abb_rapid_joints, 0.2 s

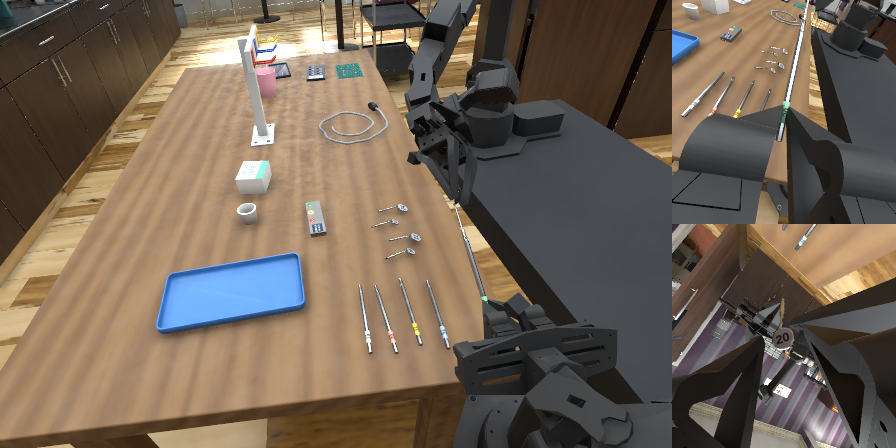R joints 42 4 118 82 39 -157, 317 -71 998, 4 87 -49, -65 -35 -68, 37. L joints 38 18 118 95 48 52, 330 67 925, -5 -90 -44, -100 5 2, 5. Camera 537 320 1315, -10 -76 -64, -98 19 -7
T_ROB_R: MoveAbsJ [41.6,3.7,118.3,81.9,39.2,-157.2], vmax, fine, tool0;
T_ROB_R: g_MoveTo 37.4;
T_ROB_L: MoveAbsJ [38.1,17.6,118.1,94.9,48.0,51.8], vmax, fine, tool0;
T_ROB_L: g_MoveTo 4.8;

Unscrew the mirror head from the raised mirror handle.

T_ROB_R: MoveAbsJ [41.7,3.8,117.7,81.3,39.2,-132.1], vmax, fine, tool0;
T_ROB_L: g_MoveTo 0.4;
